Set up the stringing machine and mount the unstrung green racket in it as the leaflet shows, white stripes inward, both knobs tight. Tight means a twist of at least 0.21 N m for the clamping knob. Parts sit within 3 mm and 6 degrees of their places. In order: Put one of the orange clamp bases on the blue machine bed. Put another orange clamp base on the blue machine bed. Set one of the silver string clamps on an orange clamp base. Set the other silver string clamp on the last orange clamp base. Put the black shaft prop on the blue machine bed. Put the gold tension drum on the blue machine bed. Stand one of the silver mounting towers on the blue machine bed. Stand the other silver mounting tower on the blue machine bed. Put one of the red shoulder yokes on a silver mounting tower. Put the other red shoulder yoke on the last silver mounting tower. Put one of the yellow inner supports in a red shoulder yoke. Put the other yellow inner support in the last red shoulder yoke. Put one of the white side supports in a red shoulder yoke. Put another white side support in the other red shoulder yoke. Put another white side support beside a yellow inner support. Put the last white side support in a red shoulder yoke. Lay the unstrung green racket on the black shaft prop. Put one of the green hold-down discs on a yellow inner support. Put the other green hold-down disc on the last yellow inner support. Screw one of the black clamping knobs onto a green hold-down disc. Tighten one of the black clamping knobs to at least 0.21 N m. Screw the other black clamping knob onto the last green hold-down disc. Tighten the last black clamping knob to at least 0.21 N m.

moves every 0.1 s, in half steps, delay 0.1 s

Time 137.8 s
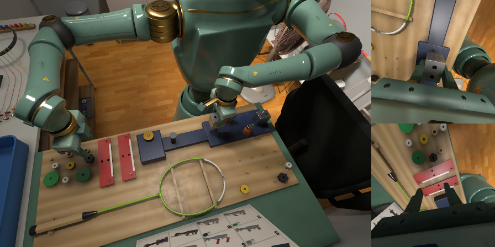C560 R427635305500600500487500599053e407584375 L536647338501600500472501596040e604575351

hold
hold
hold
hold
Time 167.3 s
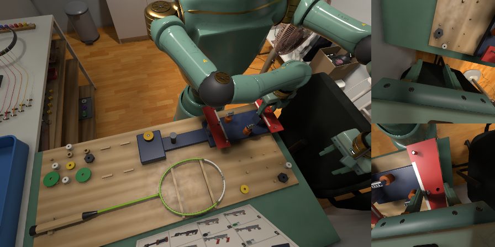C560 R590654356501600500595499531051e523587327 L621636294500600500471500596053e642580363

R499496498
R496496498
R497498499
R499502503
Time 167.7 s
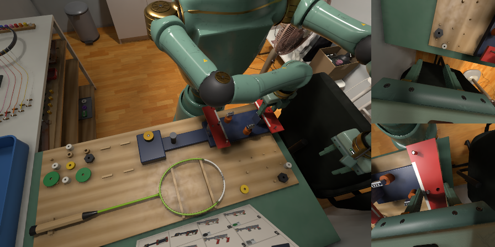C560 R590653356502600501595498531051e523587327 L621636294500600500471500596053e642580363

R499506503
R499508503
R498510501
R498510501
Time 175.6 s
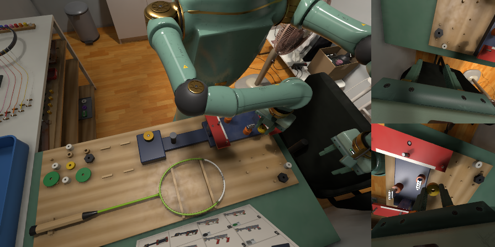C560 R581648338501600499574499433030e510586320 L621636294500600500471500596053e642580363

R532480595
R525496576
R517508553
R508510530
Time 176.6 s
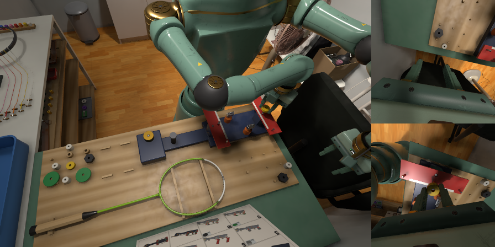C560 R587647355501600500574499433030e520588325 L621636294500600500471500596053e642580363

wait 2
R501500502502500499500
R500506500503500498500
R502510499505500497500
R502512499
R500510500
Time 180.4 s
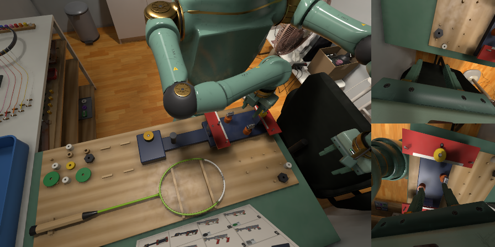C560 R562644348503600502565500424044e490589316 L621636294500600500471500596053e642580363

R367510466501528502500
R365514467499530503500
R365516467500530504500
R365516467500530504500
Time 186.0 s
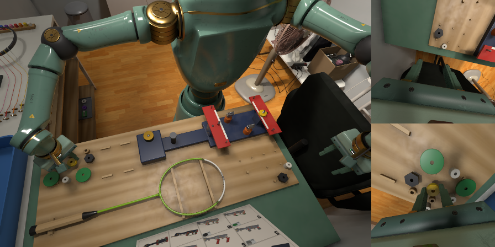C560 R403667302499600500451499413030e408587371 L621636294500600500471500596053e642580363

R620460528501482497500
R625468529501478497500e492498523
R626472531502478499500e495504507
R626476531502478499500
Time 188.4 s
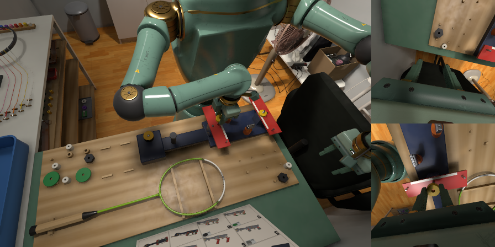C560 R539647341500600500530500405030e470591317 L621636294501600500471500596053e642580363

hold
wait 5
R500500500
R499504498499500503500
R498510497500500504500
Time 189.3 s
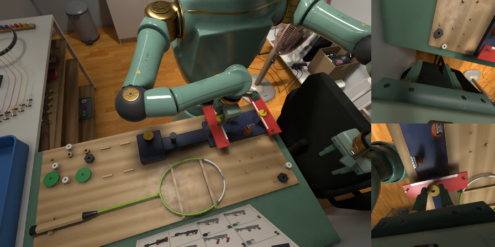C560 R540647341500600500530500405030e471591317 L621636294500600500471500596053e642580363

R499512498
R498512501
R498510501
R499510503
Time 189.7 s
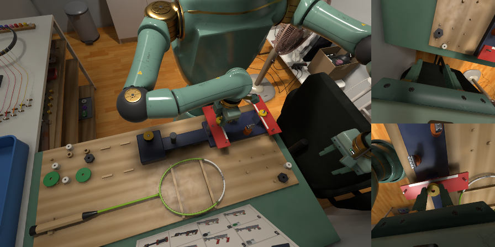C560 R539650341498600500530501405030e471592317 L621636294500600500471500596053e642580363

R501510502
R501512502
R500512500
R498512501
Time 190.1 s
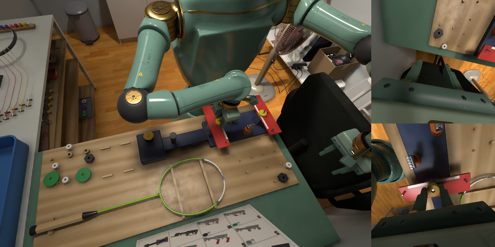C560 R539652341499600500530501405030e471594317 L621636294500600500471500596053e642580363

R498510501
R500510500
R500510500
R498510501
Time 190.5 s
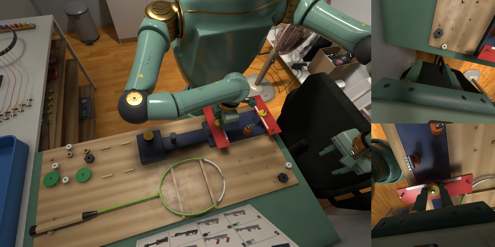C560 R539655341499600500530501405030e471595317 L621636294500600500471500596053e642580363

R498506501
hold
hold
R500502500501500502514
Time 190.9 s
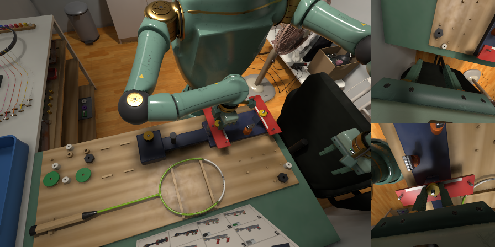C560 R539655341499600500530501405030e471595317 L621636294500600500471500596053e642580363

hold
hold
hold
R498494501
R494474501499500498500
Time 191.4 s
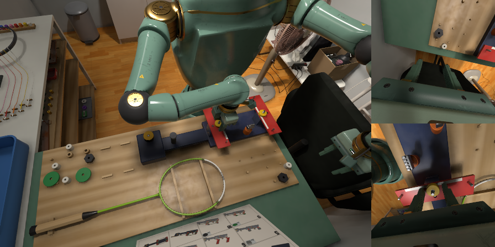C560 R539656341498600501530501405044e471595317 L621636294500600500471500596053e642580363

R480454498499502498500
R445454488499506498500
R409468478500512500500
R385484472500520500500
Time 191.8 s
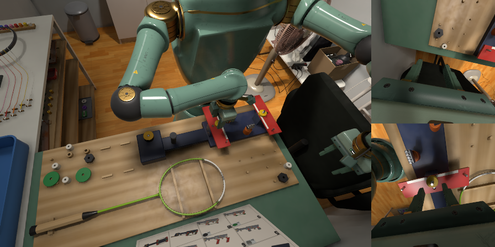C560 R532648339499600500528500404044e458590320 L621636294500600500471500596053e642580363

R374498469500524500500
R369506469501526502500
R369512469501526502495
R370514471500528500500
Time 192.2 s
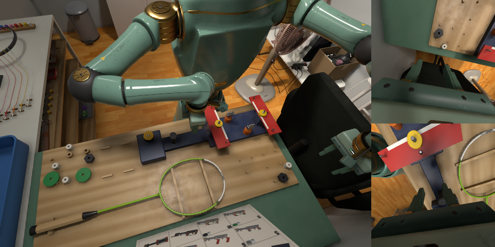C560 R506648332500600500511500401044e431588336 L621636294500600500471500596053e642580363

R369516474500528500500
R368514475499530503500
R369514476499530503500
R366516480499530503500
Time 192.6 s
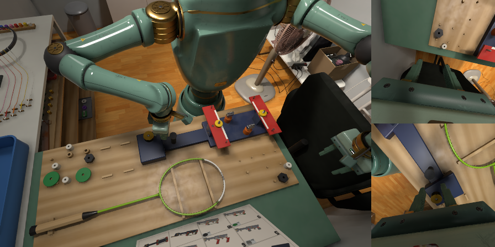C560 R480651325500600500491500400039e413587359 L621636294500600500471500596053e642580363

R366516484500528500500
R367514486500528500500
R367514489499530503500
R367514489499530503500e488498563
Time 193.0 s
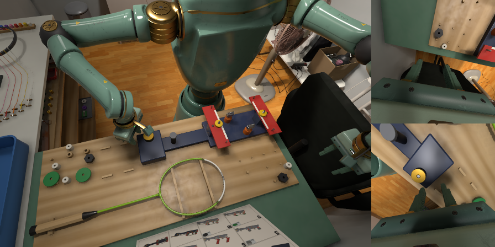C560 R453654321501600501471501404039e407585378 L621636294500600500471500596053e642580363

R367514493498528501500e492502555
R366514496498528501500e495500547
R366516499499528503500e497498534
R366518499501528502500e498500517
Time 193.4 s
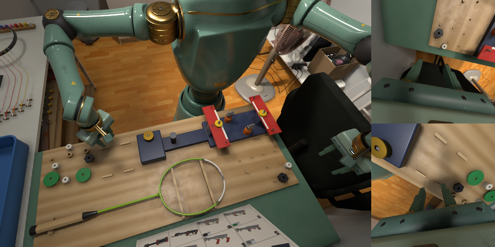C560 R425657319500600500452500413039e405585388 L621636294500600500471500596053e642580363

R367522501500526500500e500500507
R371528500498522501500e500506496
R381534502499520503500
R410540501499514503500
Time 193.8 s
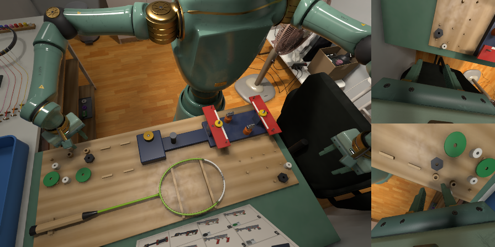C560 R399662318501600500437501422039e405586387 L621635294500600500471500596053e642580363

R441542502499508503500
R469530499
R486514499
hold
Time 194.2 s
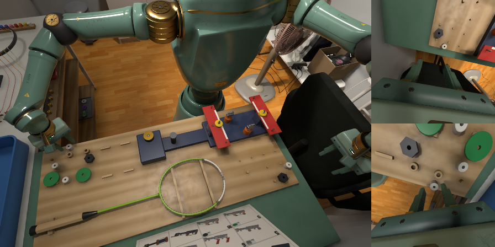C560 R388669318501600500433501426039e406587383 L621636294500600500471500596053e642580363

R498500501
hold
hold
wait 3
R501516502
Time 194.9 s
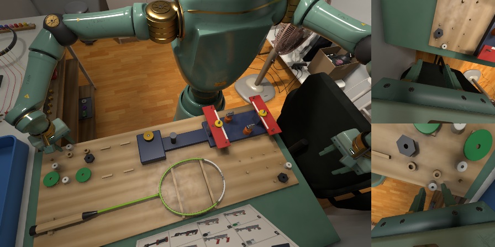C560 R387670318500600500433500426039e406587383 L621636294500600500471500596053e642580363

R503530501
R503532501
R500522500
R499512503
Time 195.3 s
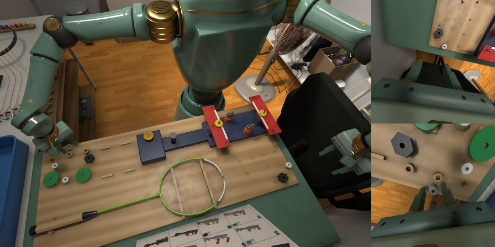C560 R388676318500600500433500426039e406587380 L621636294500600500471500596053e642580363

hold
hold
R500498500500502500461
hold
hold
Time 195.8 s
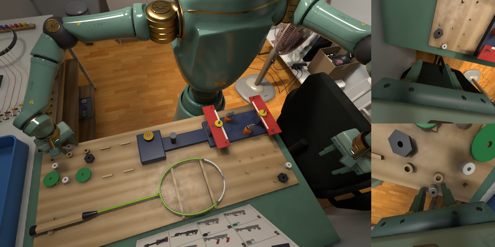C560 R388676318500600500432500426024e406587380 L621636294500600500471500596053e642580363

hold
hold
hold
R507478500
R517456502
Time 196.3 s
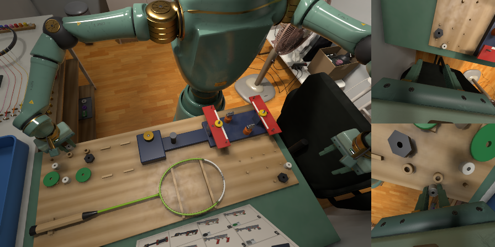C560 R388675318500600500432500426021e406587381 L621636294501600500471500596053e642580363

R550444503500496500500
R587448503502492499500e497492534
R615458499502488499500e498498524
R626466494502484499500e500500507
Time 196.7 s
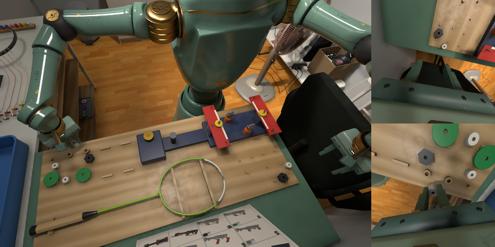C560 R404664319500600500436500423021e405585388 L621636294500600500471500596053e642580363

R629474492501482497500e500498493
R630480497501482497500e501500478
R631482496501482497500e505502465
R632484498502480499500e505504456
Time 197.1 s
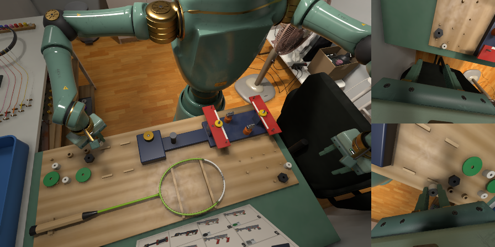C560 R430659318500600500447500416021e406585384 L621635294501600500471500596053e642580363

R634486504502480499500
R632482505501480497500
R631484510501478497500
R630484513502478499500
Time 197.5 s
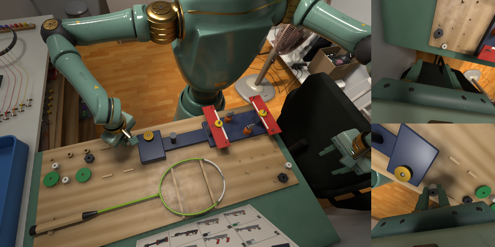C560 R457656319500600500460500409021e408586371 L621635294501600500471500596053e642580363

R632482517500478500500
R630482522500478500500
R629482527501478497500e554504402
R626482531501478497500e567500399
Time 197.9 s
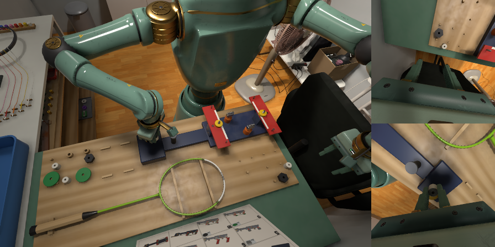C560 R484653324500600500474500403021e417588352 L621636294501600500471500596053e642580363

R627482536502478499500
R625484541502476499500
R624484547501476497500
R621482550499478498500
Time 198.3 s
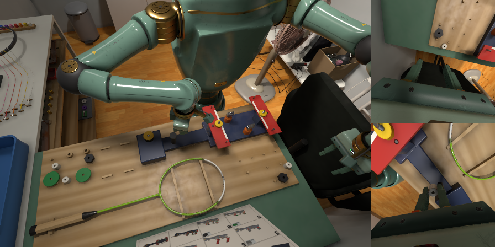C560 R509649333500600501491501400021e437589331 L621636294501600500471500596053e642580363

R621482555500480500500
R621484557502478499500
R618484561501478497500
R616482565501480497500
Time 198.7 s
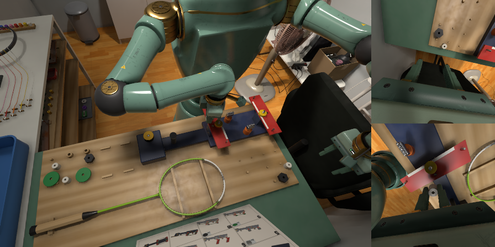C560 R534646345500600501506501400021e466589318 L621636294501600500471500596053e642580363

R613482569501480497500
R613484571502480499500
R611486572500480500500
R611490572499482498500
